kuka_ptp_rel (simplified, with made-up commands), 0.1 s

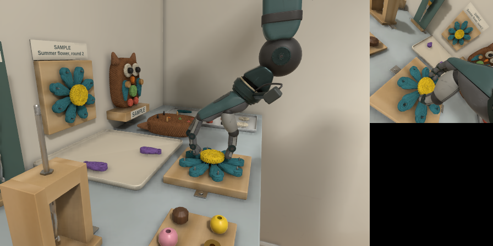R joints -22 44 143 -43 0, 401 153 54, 0 0 -100, 93 37 0, 56, tips 15 11 124, 21 82 125, 4 82 125. Torso joints 717. Base. Camera 154 565 259, 60 -75 -29, -78 -63 3

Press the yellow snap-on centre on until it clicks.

PTP_REL {A1 0.08, A2 -0.58, A3 0.27, A4 0.30, A5 -0.07}
GRIP(54.8)
